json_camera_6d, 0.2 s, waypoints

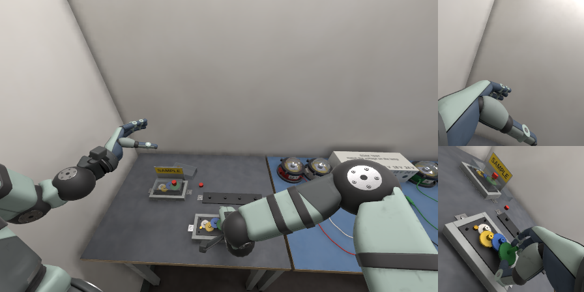R 13 274 576, -8 71 70, -8 -71 70, 20, tips 14 16 91, 14 61 91, 5 37 56, -8 35 50. L -206 -36 482, 81 -19 56, 49 75 -45, 81, tips 13 10 103, 18 -89 104, 3 -89 105, -11 -90 102. Base. Camera 629, 0 -75 -66
{"right": {"position": [0.013, 0.274, 0.576], "rotation": [-0.993, -0.003, -0.114, -0.079, -0.705, 0.704], "gripper": 0.020, "thumb": [0.014, 0.016, 0.091], "index": [0.014, 0.061, 0.091], "middle": [0.005, 0.037, 0.056], "ring": [-0.008, 0.035, 0.050]}, "left": {"position": [-0.206, -0.036, 0.482], "rotation": [0.329, -0.635, -0.700, 0.489, 0.748, -0.449], "gripper": 0.081, "thumb": [0.013, 0.010, 0.103], "index": [0.018, -0.089, 0.104], "middle": [0.003, -0.089, 0.105], "ring": [-0.011, -0.090, 0.102]}, "base": [0.000, 0.000, 0.000]}

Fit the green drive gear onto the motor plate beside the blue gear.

{"right": {"position": [0.014, 0.274, 0.576], "rotation": [-0.993, -0.004, -0.114, -0.079, -0.705, 0.705], "gripper": 0.023, "thumb": [0.013, 0.014, 0.091], "index": [0.014, 0.063, 0.091], "middle": [0.005, 0.037, 0.056], "ring": [-0.008, 0.035, 0.050]}, "left": {"position": [-0.205, -0.036, 0.483], "rotation": [0.329, -0.634, -0.700, 0.489, 0.749, -0.448], "gripper": 0.081, "thumb": [0.013, 0.010, 0.103], "index": [0.018, -0.089, 0.104], "middle": [0.003, -0.089, 0.105], "ring": [-0.011, -0.090, 0.102]}, "base": [0.000, 0.000, 0.000]}
